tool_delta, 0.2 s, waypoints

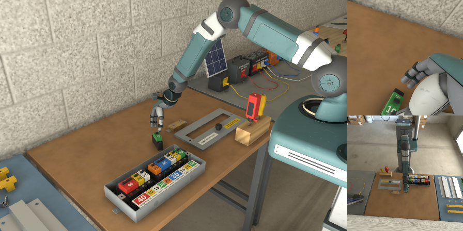R -60 694 1100, -13 94 -32, -40 25 88, 58, tips 15 10 125, 21 83 126, 4 83 125. Base. Camera 1588, 1 50 86, 100 -2 0

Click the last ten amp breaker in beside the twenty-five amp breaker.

R498492505477517495501t500500500i500500500m500500500 B500500500
